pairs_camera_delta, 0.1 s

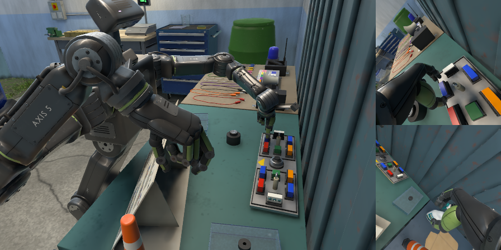R -12 70 456, 5 88 47, 100 -2 -7, 35, tips 15 22 124, 24 72 125, 7 72 125, -10 40 66, -22 39 60. L 352 31 1140, 5 88 48, -33 47 -82, 51, tips 14 -14 124, 24 -80 125, 6 -80 125, -10 -41 63, -22 -40 56. Base. Camera 660, -5 -88 -48

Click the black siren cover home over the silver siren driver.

R: position x=+0 y=+0 z=+0 grip=+1 thumb thumb_x=+0 thumb_y=-1 thumb_z=+0 index index_x=+0 index_y=+0 index_z=+0 middle middle_x=+0 middle_y=+0 middle_z=+0 ring ring_x=+0 ring_y=+0 ring_z=+0 little little_x=+0 little_y=+0 little_z=+0 | L: position x=+0 y=+0 z=+0 rotation rx=+0.1 ry=+0.4 rz=+0.3 grip=-4 thumb thumb_x=+1 thumb_y=-3 thumb_z=+0 index index_x=+0 index_y=+4 index_z=+0 middle middle_x=+0 middle_y=+4 middle_z=+0 ring ring_x=+0 ring_y=+1 ring_z=+3 little little_x=+1 little_y=+1 little_z=+4 | base forward=+0 left=+0 turn_left=+0.0
